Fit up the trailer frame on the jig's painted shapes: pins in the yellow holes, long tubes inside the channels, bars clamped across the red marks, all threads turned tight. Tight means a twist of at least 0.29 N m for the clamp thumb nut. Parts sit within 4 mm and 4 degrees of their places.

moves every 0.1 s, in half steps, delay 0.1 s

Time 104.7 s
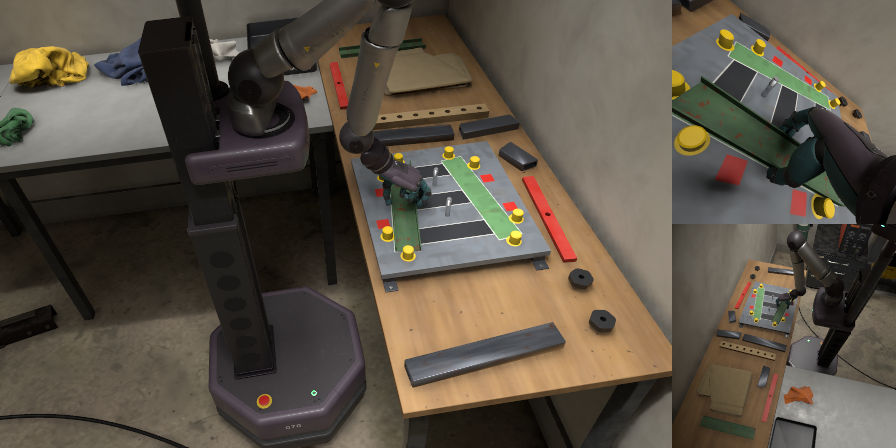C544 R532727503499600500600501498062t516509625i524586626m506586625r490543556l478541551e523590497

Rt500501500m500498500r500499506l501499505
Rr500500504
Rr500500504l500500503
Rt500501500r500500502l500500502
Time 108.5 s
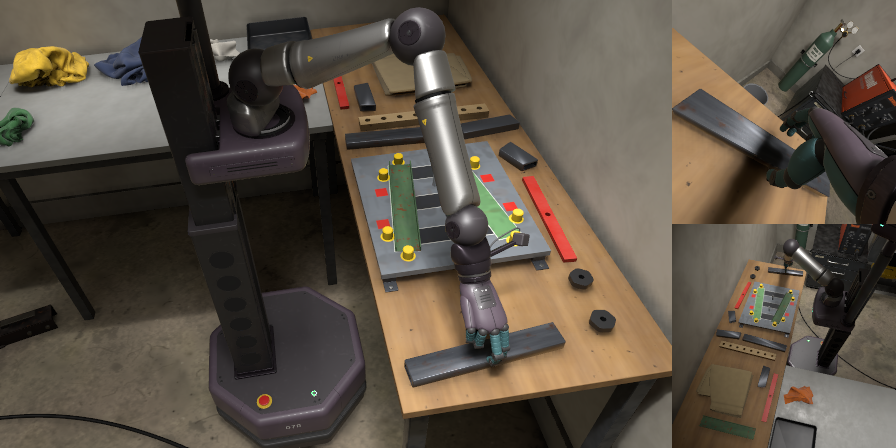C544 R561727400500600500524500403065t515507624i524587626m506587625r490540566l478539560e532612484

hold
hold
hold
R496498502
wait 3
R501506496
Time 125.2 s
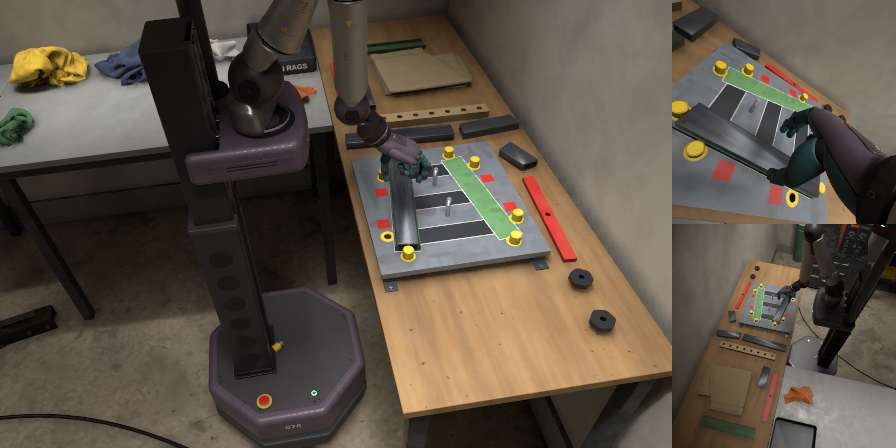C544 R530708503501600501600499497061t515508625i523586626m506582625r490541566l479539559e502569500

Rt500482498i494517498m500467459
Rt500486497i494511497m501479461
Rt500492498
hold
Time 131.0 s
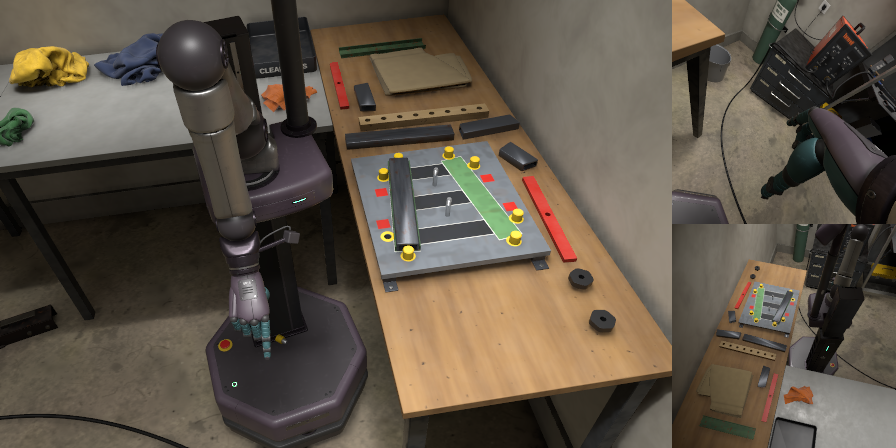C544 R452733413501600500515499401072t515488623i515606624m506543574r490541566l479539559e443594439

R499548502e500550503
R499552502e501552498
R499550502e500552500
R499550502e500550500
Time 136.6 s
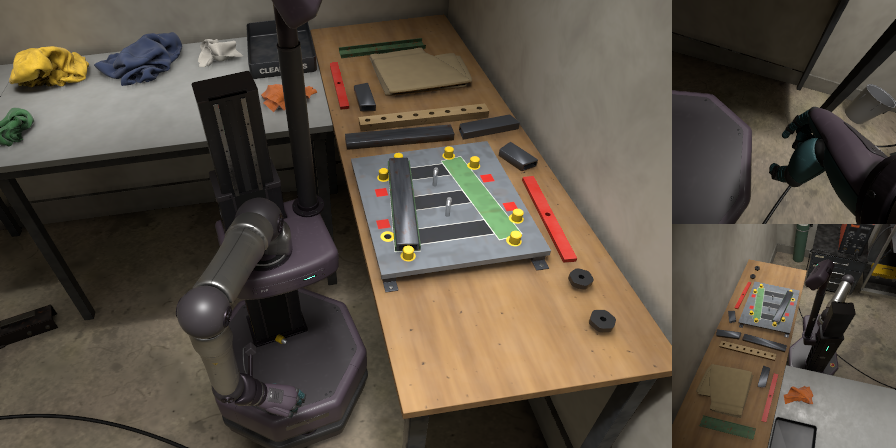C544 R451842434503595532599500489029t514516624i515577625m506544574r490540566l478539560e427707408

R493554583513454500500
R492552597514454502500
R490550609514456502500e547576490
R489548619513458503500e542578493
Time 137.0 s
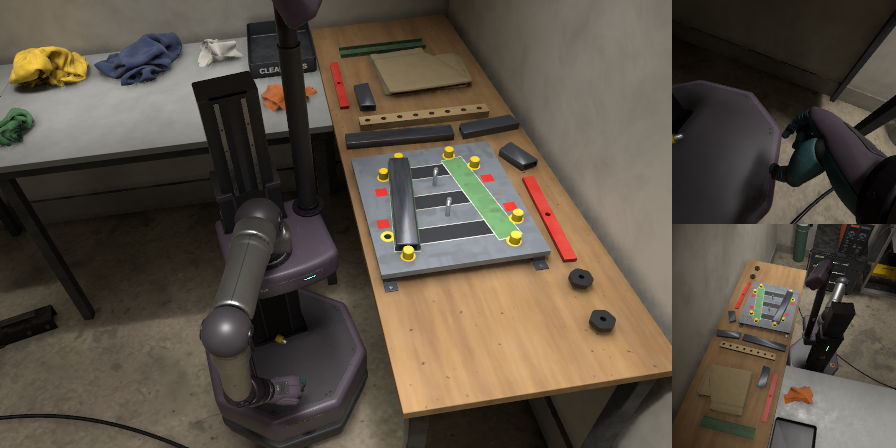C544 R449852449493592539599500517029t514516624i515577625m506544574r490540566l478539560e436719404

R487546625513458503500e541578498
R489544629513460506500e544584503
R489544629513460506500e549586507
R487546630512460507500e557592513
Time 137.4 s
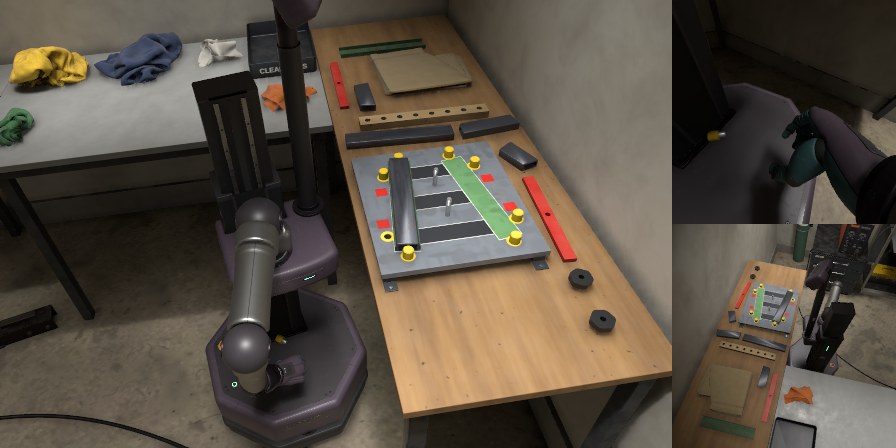C544 R447860471481588543591500541029t514516624i515577625m506544574r490540566l478539560e443733404

R486544629512460507500e556596521
R488540623510462506500
R490536612510466506500
R492528584506474505500
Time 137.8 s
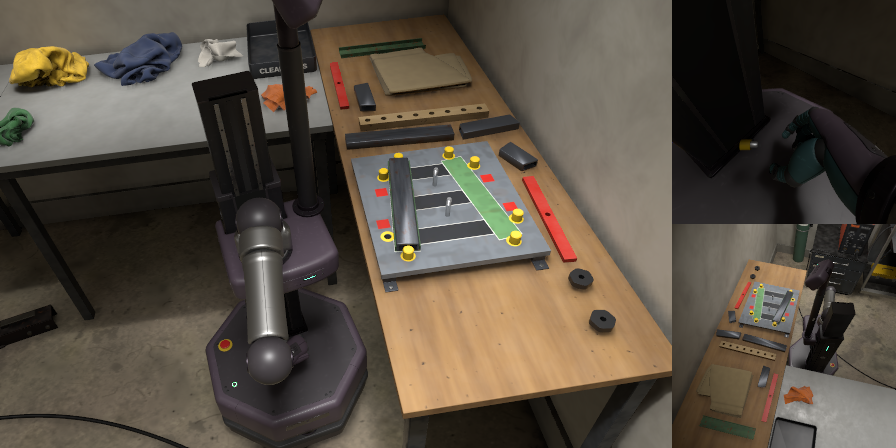C544 R444867493467584543579500561029t514516624i515577625m506544574r490540566l478539560e453749407

R495520559505482504500
R497510531
hold
hold
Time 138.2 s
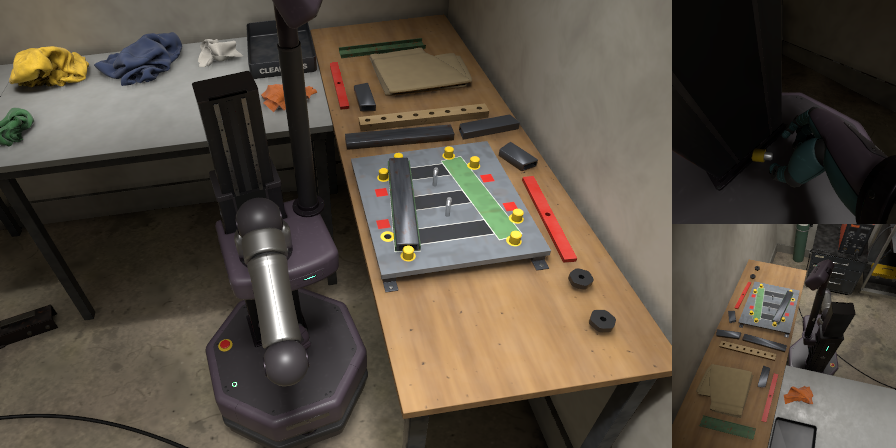C544 R443871503461582542572500569029t514516624i515577625m506544574r490540566l478539560e460759411

R500500500500500500500
hold
hold
hold
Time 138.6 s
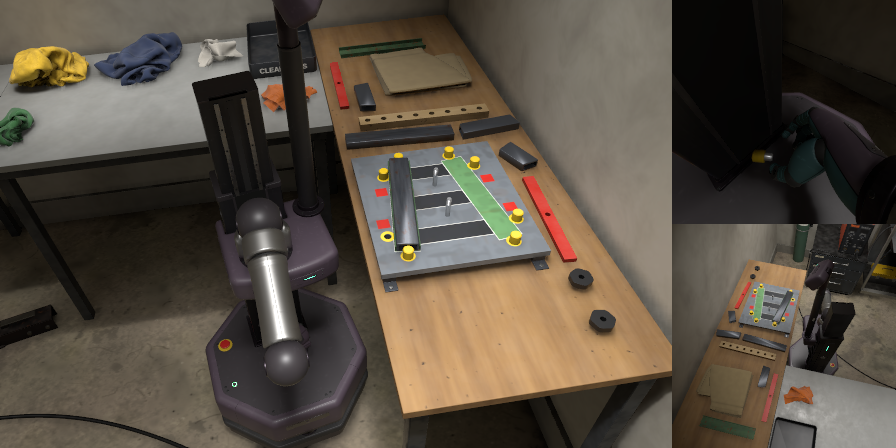C544 R443871503460582542572500569029t514516624i515577625m506544574r490540566l478539560e460759411

R499510502e496510499
R499526502e496526499
R499544502e497544500
R500550500e500550500
R500544500e501546498
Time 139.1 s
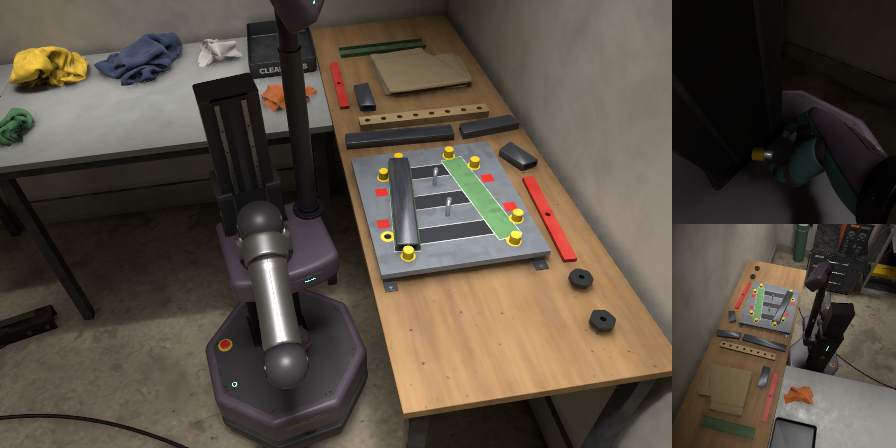C544 R443875503461582542572500569029t514516624i515577625m506544574r490540566l478539560e459763411

R500528500e500528497
hold
hold
hold
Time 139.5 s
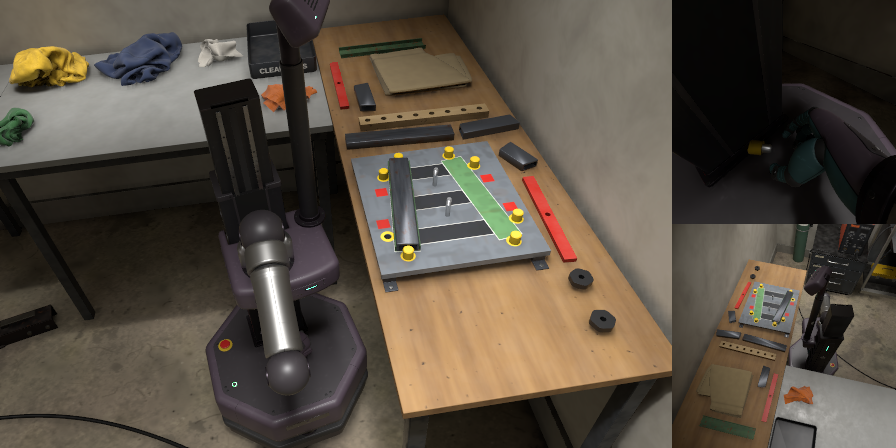C544 R443880503460582542572500569029t514516624i515577625m506544574r490540566l478539560e459769411

R499502502498496499500t501508500i500492500
R500502503497492497500t500503500i500497500r500500499
R500504506497488497500t501508499i501492499m500500498r500500498l501500498
R502504507495486496500t500504500i500494500m500500501r499500500l501500500
R501504508495486496500i500495500m500500501
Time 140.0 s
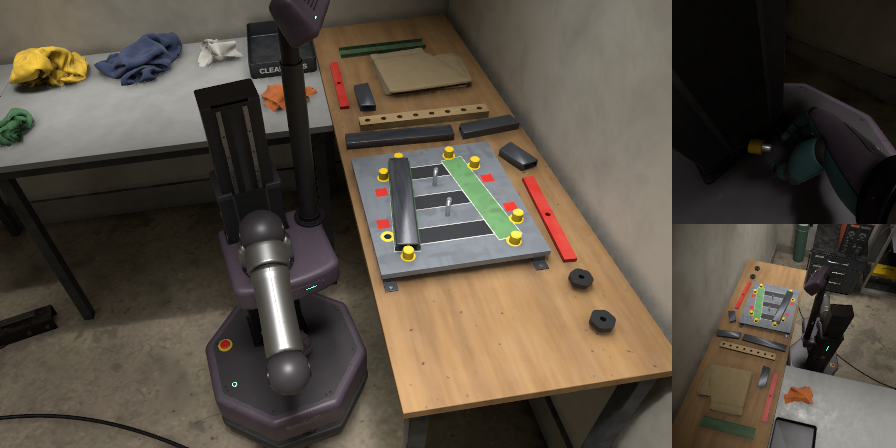C544 R443881503460583539570500572022t515521624i515572625m506544573r490540566l479539559e460769411

R502504507495484493500i499497501r500500501l500500501
R502504507495484493500t500503500i500498500
R499504507495484493500t500503500i500495499m500500499r500500499
R495504509495486496500t500502500i500499499m500500501r500501500
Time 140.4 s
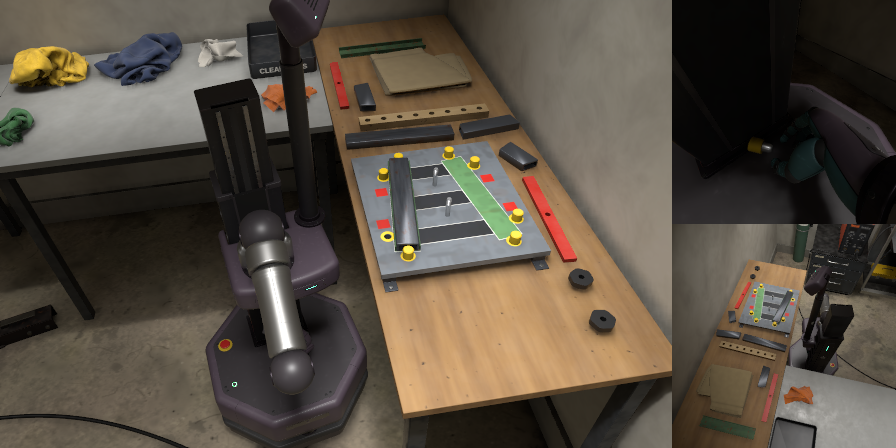C544 R443882504459585533563500578016t515525624i515567626m506543574r490540566l479539560e462770412

R490504512497490497500m500500501r500501500
R486504514498494499500m500500501r500500501
R482504516
R480502515
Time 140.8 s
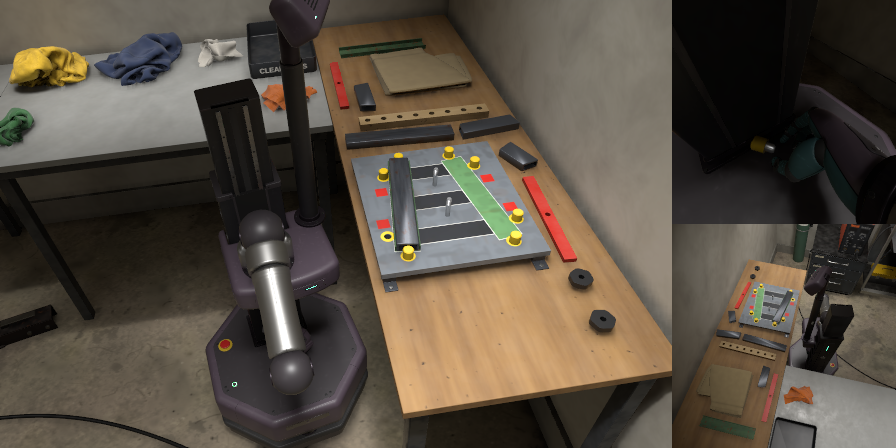C544 R442882506459586529557500582013t515527624i515566625m506543575r490541566l479539560e461771412

R484502513
R488502508r500500499
hold
hold
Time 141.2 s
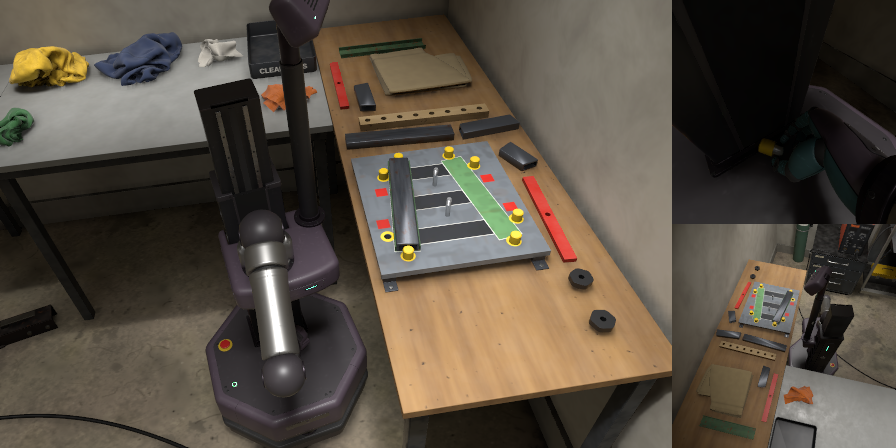C544 R439883508459586528557500582013t515527624i515566625m506543575r490540567l479539560e456773412

R500500500
Rt500505500i500496500
Rt500502500i500497500m500500499
Rt500506499i500496499m500500498r500500499l500500499
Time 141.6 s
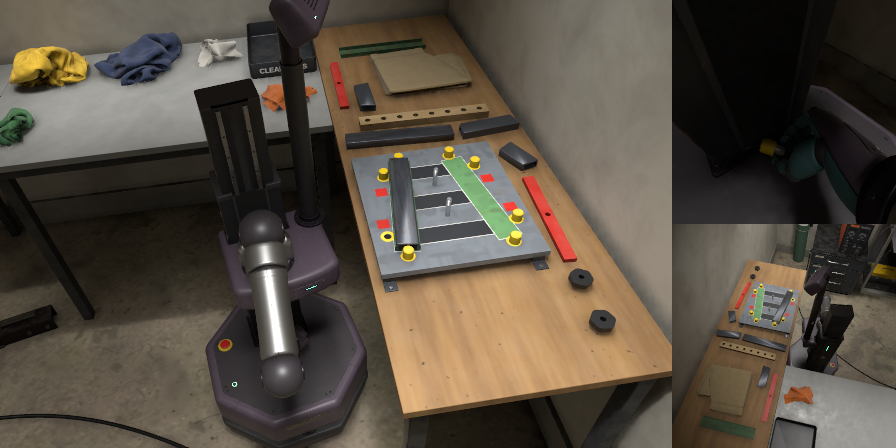C544 R439883508459586528557500582010t515529624i515565625m506543575r490540566l479539560e456774412

Rt500504500i500497500m500500499r500500501l501500500
Rr500500501l501500500
Rt500500501m500500501l500500501
Rt499497500i500497500
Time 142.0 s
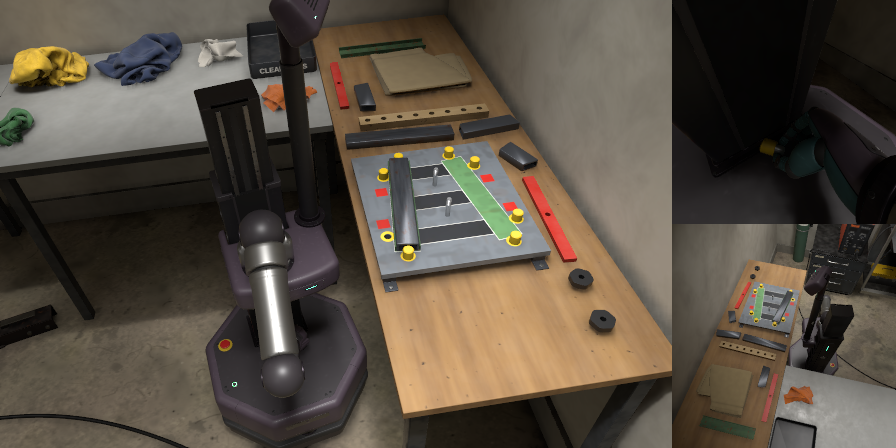C544 R439883508459586528557500582005t515532624i516562625m506543573r490540566l479539560e456773412

Ri500496500
Rt500498500
Rt500502500i500500499r500500499
Rt501509498i501496498m500500499r500500498l500500499
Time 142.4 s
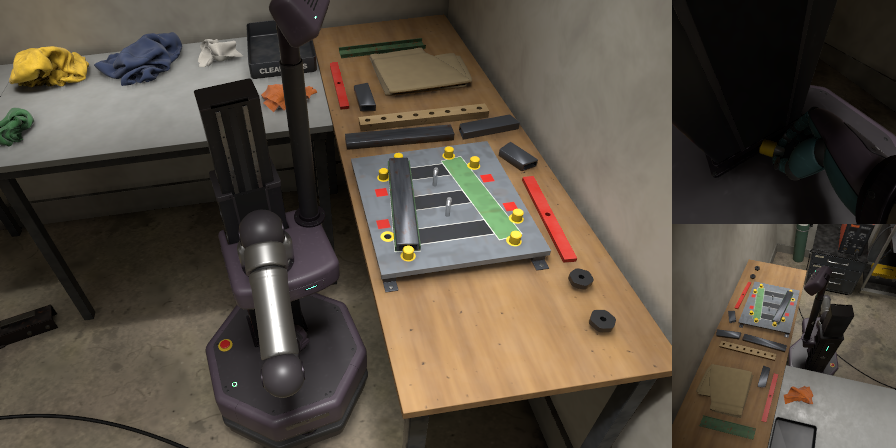C544 R439883508459586528557500582007t515529624i516559625m506543574r490540567l478539560e456774412

Rt501514497i501491497m500500497r500500497l501500497
Rt501514496i502488496r500500497
R503500500i502487496m500500497r500500497l501501497
R507500495t501513496m500500497r500500497l501501497
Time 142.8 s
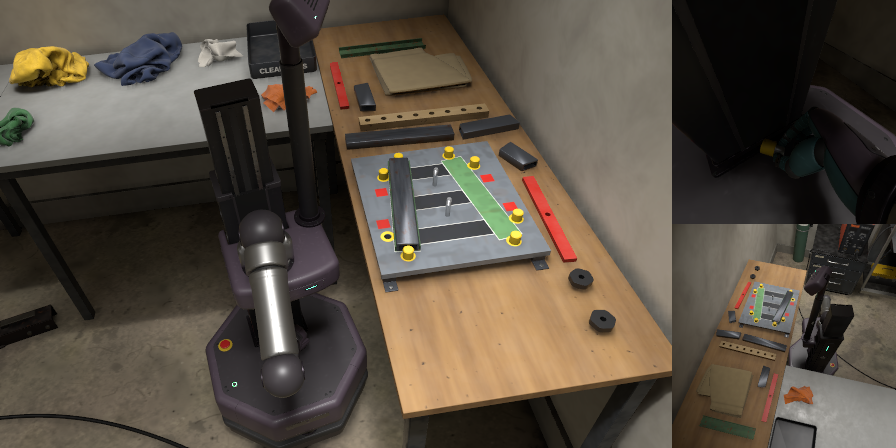C544 R439883508459586528557500582003t515533624i516558625m506544572r490540563l479539557e456774412

R513500490m500500497r500500497
R520500485m500500497r500500497l500500498
R524500484m500500497r500500497l500500498
R524500484
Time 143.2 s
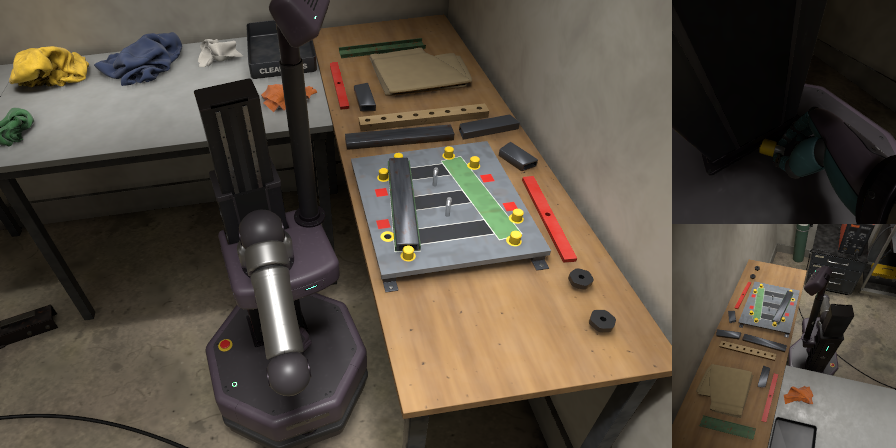C544 R441883506459586528557500582003t515533624i516558625m506544568r490540560l479540554e460772413

R524498484m500500497r500501498l500501498
R524498484
R525498482m500500497r500501498l500501498
R524500484
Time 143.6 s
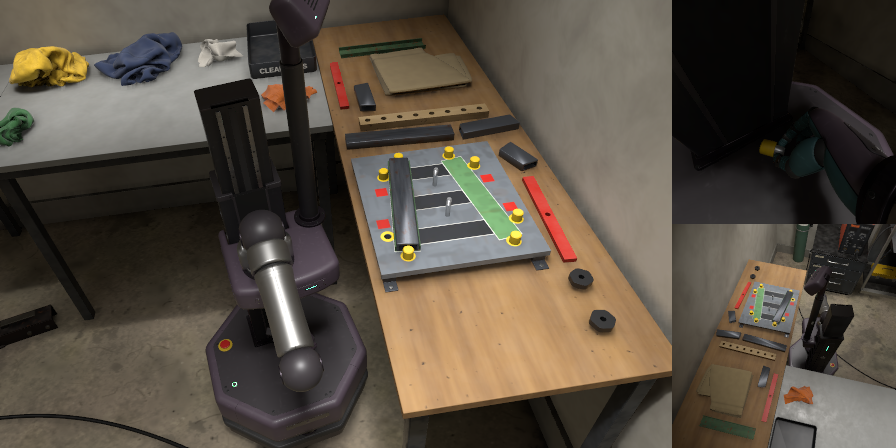C544 R446883503459586528557500582003t515533624i516558625m507544565r490541558l479541552e467770413

R519500487
R512500492m500501499r499501499l500501499
R507498495
hold
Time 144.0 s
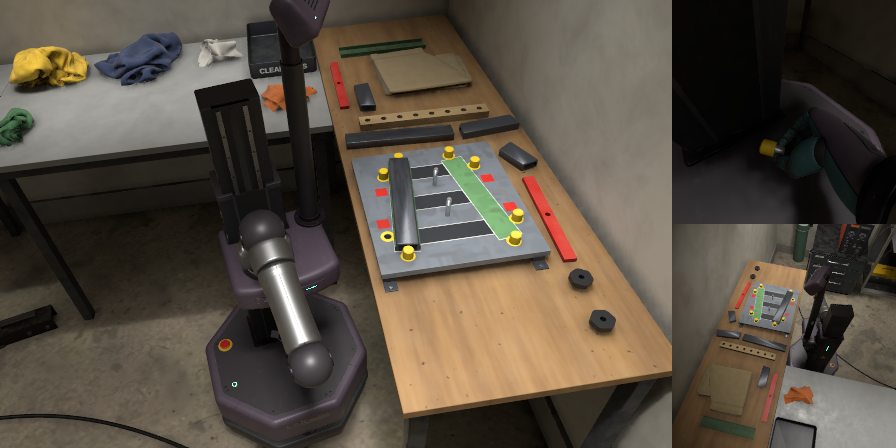C544 R449883501458586528557500582003t515533624i516558625m507544563r490541556l478542551e472768415

Rr500502500
hold
hold
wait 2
R498500499
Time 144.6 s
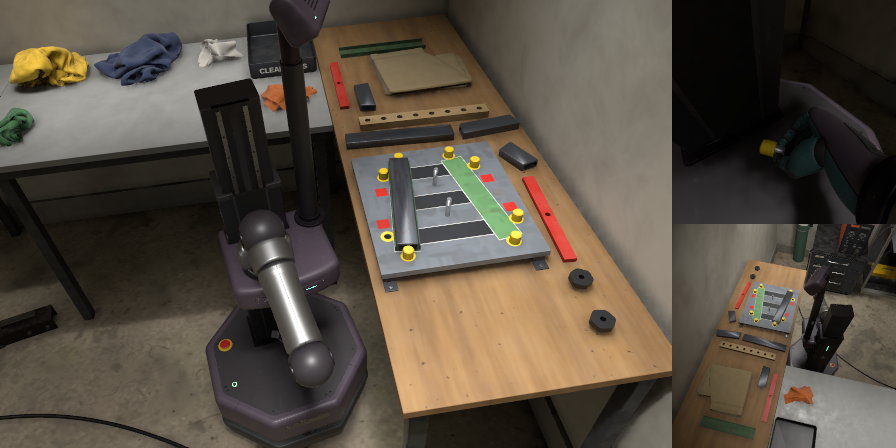C544 R449883501459586528557500582004t515533624i516558625m507545563r490543556l478542550e473767415

hold
hold
R500500500
hold
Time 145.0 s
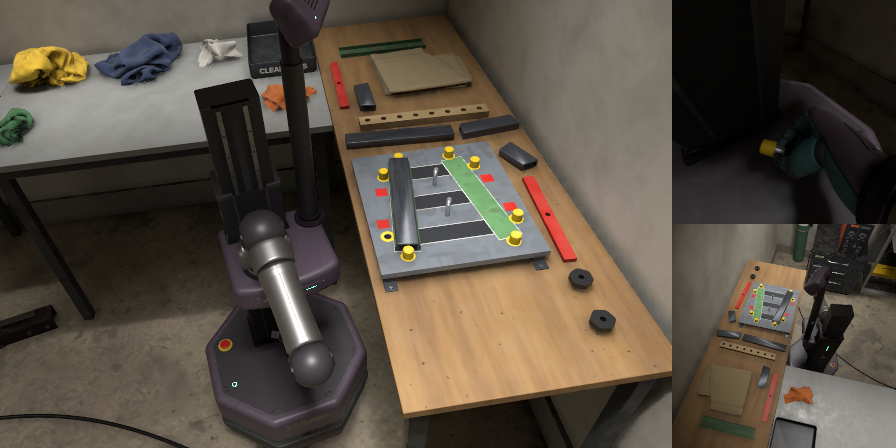C544 R449883501459586528557500582004t515533624i516558625m507545563r490543556l478542550e473767415

hold
Rt501507498i501494498
Rt501500500i500499500
Rt500498500i500502500
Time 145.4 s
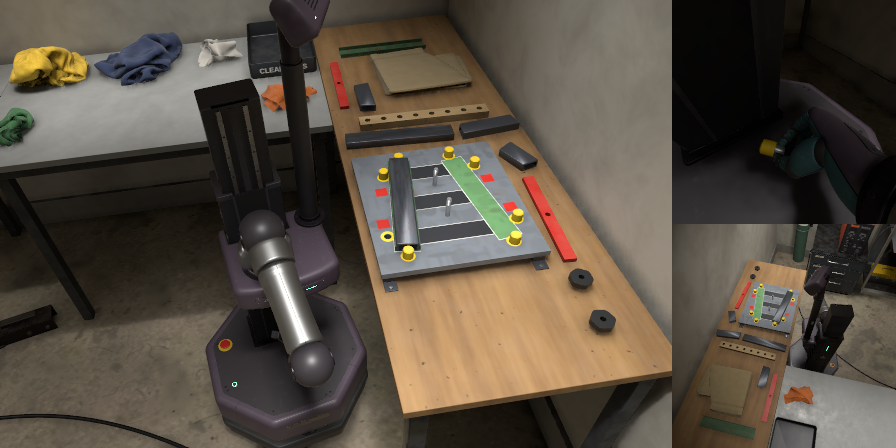C544 R449883501459586528557500582004t515532624i516558625m507545563r490543556l478542550e473768415

Rt500496500i500504500
Rt500490500i500511500m500500502r500499502l500499501
Rt500490500i499512500m500500504r500498506l501498505
Rt500493500m500499504r500499504l500498504
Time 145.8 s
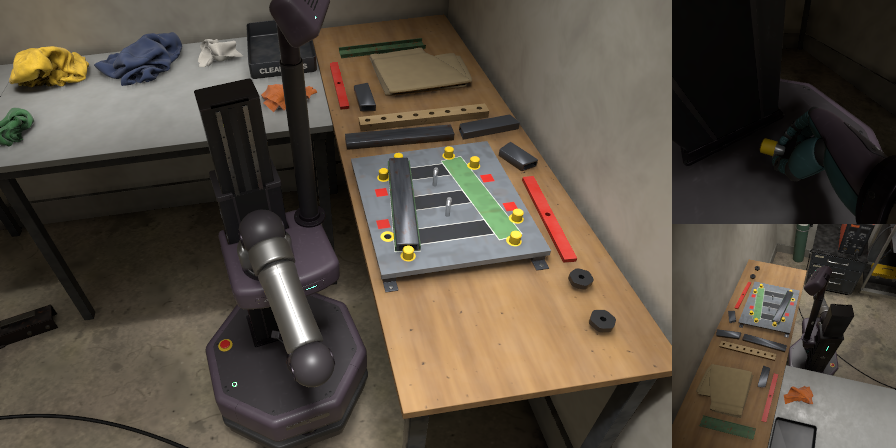C544 R449883501459586528557500582015t515526624i516565625m507545564r490543557l478541551e473767415

Rt500498500m500498508r500497504l501498506
Rm500499507r500498504
Rr500499505l501500504
R496500502l500500502
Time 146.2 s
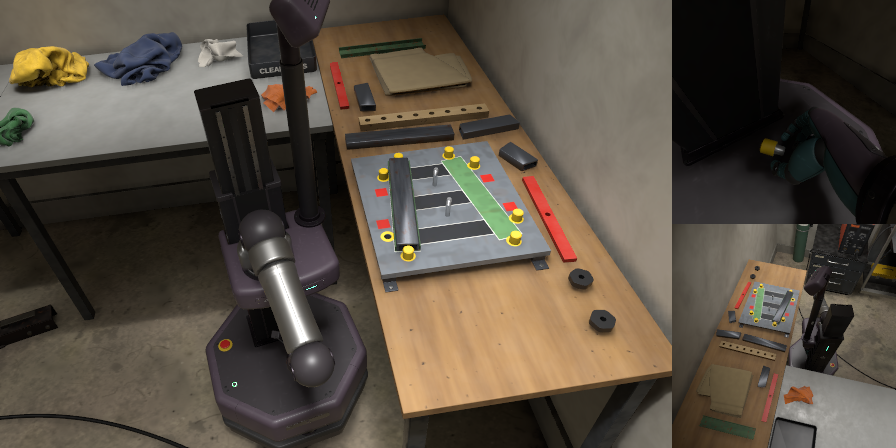C544 R449883501458586528557500582021t515521624i515572625m507543572r490540563l479539558e473767415

R489500507500498500500m499500501
R484500510500496500500l500500501
R483500511m500500501
R485500508498496499500t500511500i500489500
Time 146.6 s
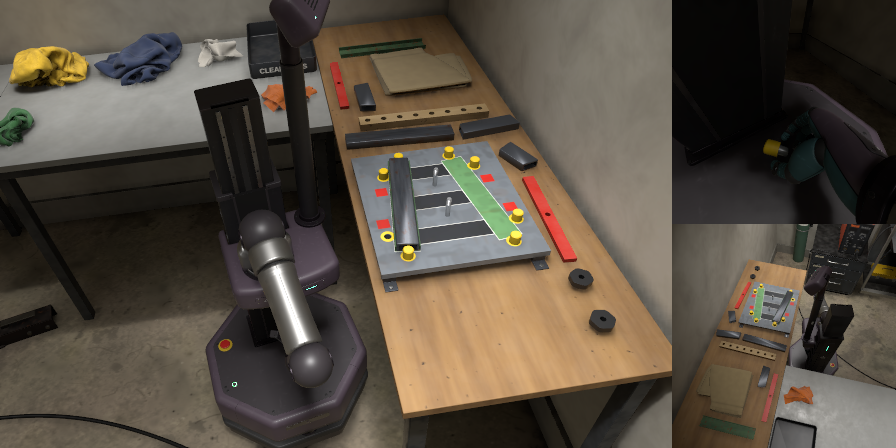C544 R447883502458586528556500583021t515521624i515572625m506543574r490540566l478539559e472768415

R489500507
R493496505t500505500i500494500
R496492502t501504499i501497499m500500499r500500499l500500499e491496495
R497484500t502510497i502491497m500500497r500500497l500500497e491488492
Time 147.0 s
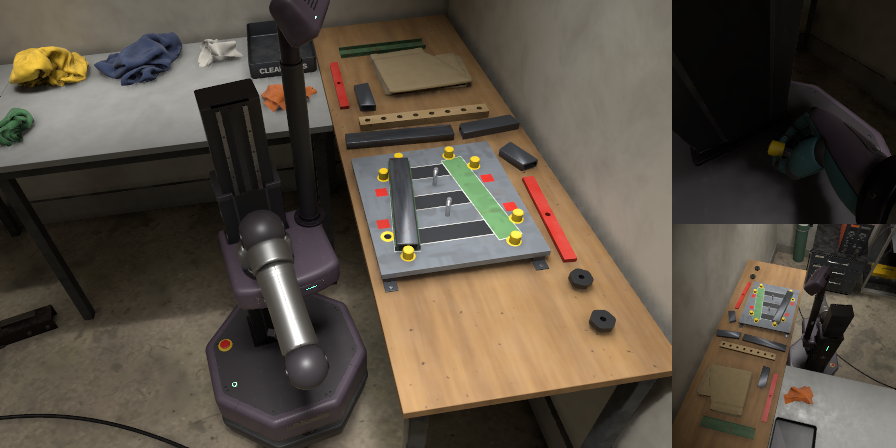C544 R446883503458587527555500584011t514528625i515565626m507543574r490540566l479539560e470769414

R500478500t502517495i502485495l501500497e492482491
R500470500m500500497r500500497e493476489
R500466500t500507498i501494498m500500497r500500497l501501498e493474489
R500470500t499497501i499503501m500500497l501500498e493476489
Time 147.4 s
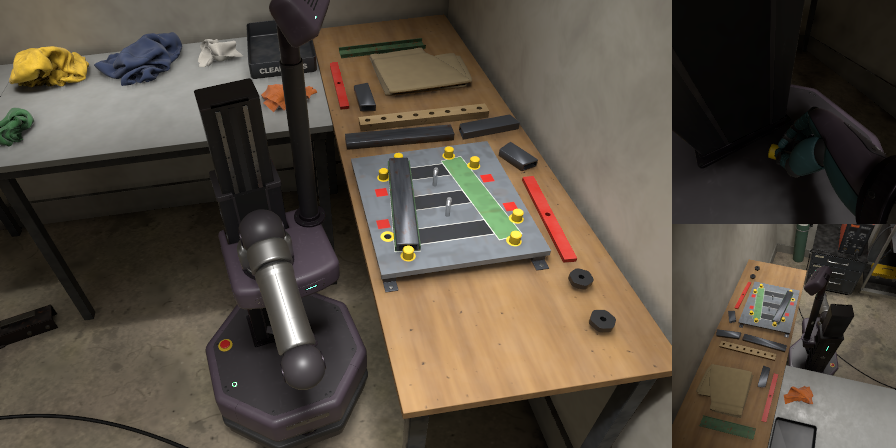C544 R446879503458587527555501584000t516541621i517554622m507543571r490540563l479539557e468766413

Rt499498501i499502501m500500497r500500497l500500498e495486493
Rt499493503i499506503m499500505r500500505l500499504
R499498502t500499501i500502501r500500505
Rt500495502i499506502
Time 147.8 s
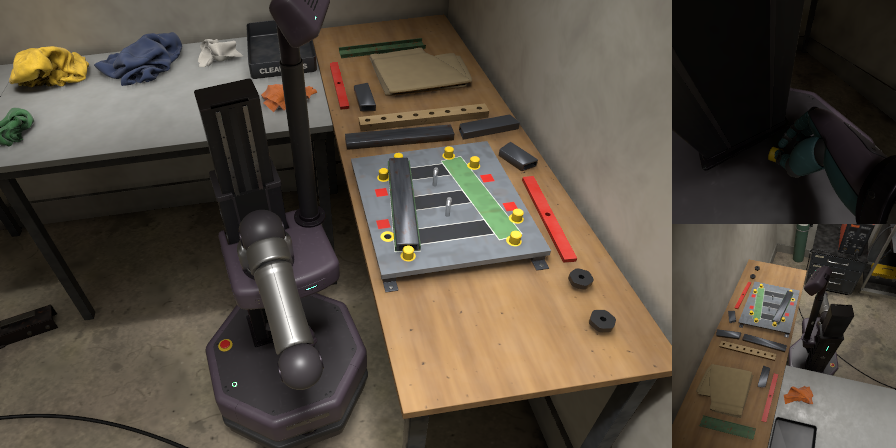C544 R446876503458587527555501584000t515536623i516559624m506543571r490540563l479539557e467763411

Ri499501501
Rt500488501i499510501m500500501
R500502500502500501500t500488500i499510500
R500502500503500505500
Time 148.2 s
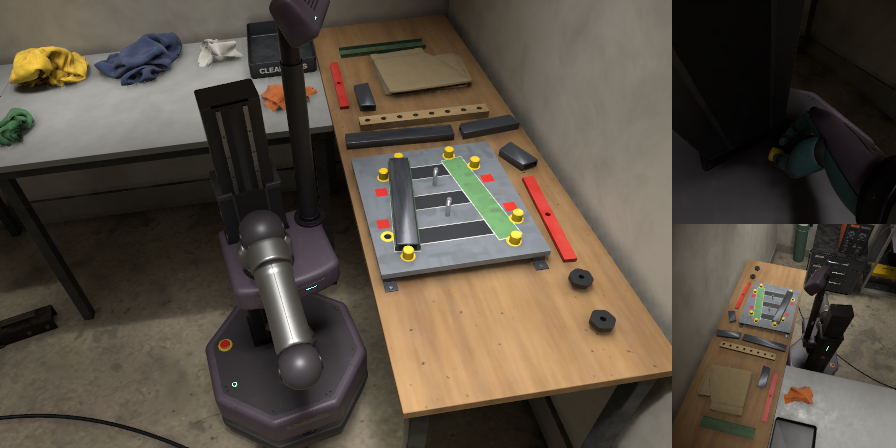C544 R446875503458587527555500584010t515529625i515565625m506543574r490540566l479539559e467763411

R500504500505500507500
R499504502505500509500
R499504502506502508500
R499504502506502508500
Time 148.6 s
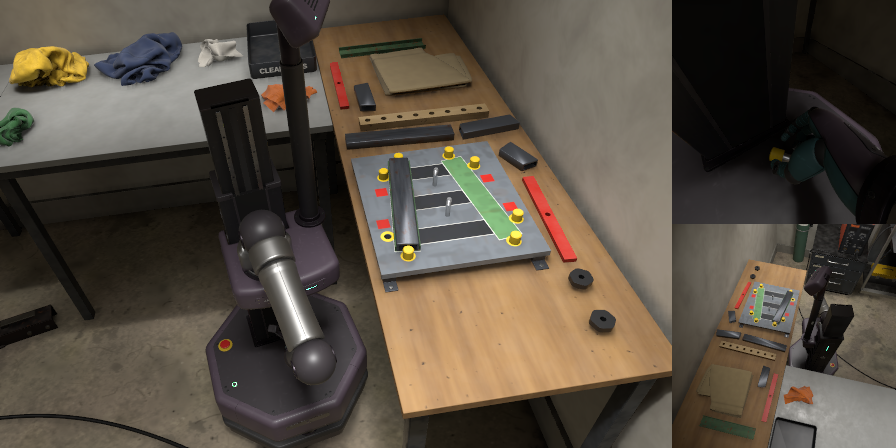C544 R445876503454584529555500584020t515522624i515571625m506543575r490540566l479539559e474764414

R500504500506502508500
R500502503506500508500
R500504500505500509500
R500504500505500509500
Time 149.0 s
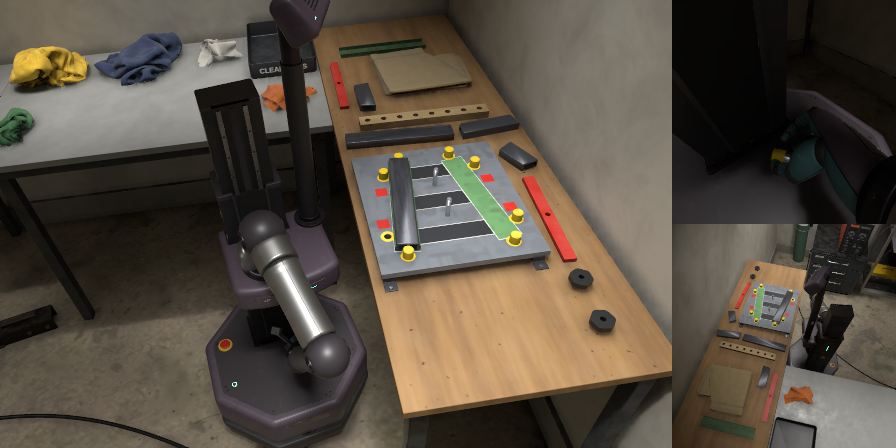C544 R445877503451580533555500583020t515522624i515571625m506543575r490540566l479539559e482765418

R500504500506502508500
R499502502505502507500
R499502502
hold
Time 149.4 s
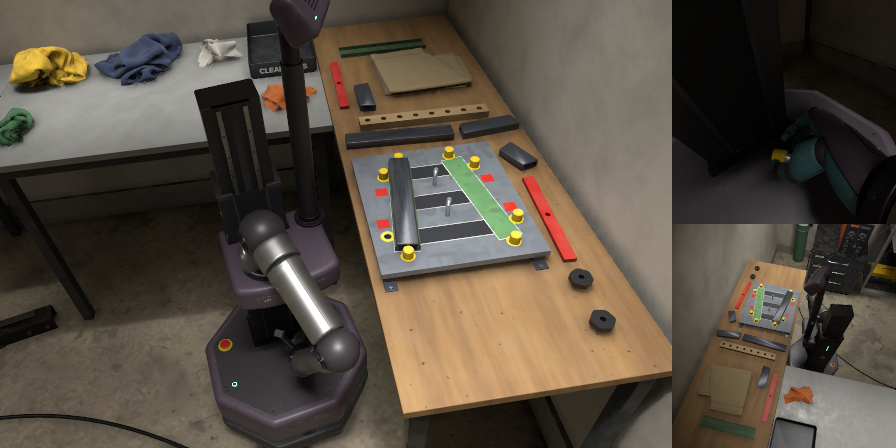C544 R445877503447577536556500583020t515522624i515571625m506543575r490540566l479539559e488766422

hold
R500502500
R500508500
R499516502
R499524502
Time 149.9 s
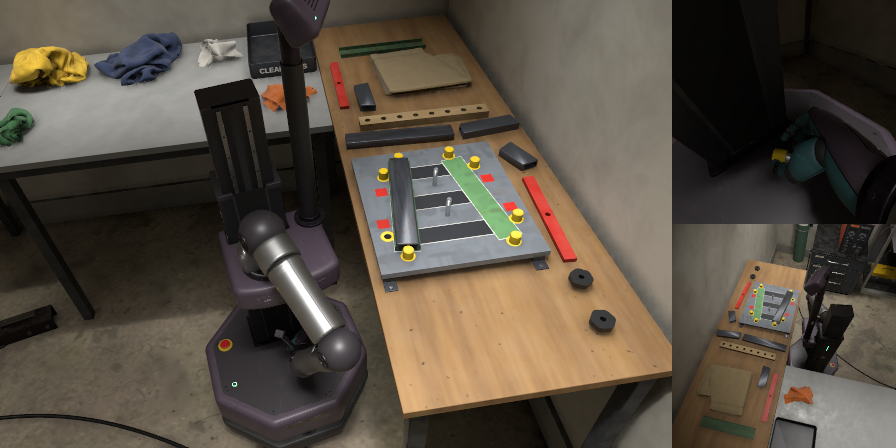C544 R445878503447576536556500583020t515522624i515571625m506543575r490540566l479539559e489767423

R499526502
R500524500
R500518500t500508500i500492500
Rt500512500i501488500
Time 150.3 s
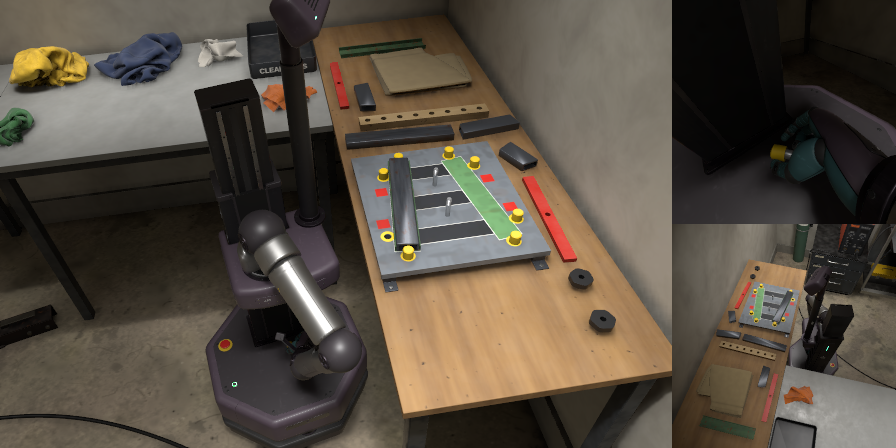C544 R445882504446576536556500583020t515522624i515571625m506543575r490540566l479539559e489770424

R500504500t500506500i501493500
Rt500504499i500497499m500500499
Rt501509497i501492497m500500497r500500497l500500498
Rt501514496i501488496l501500497
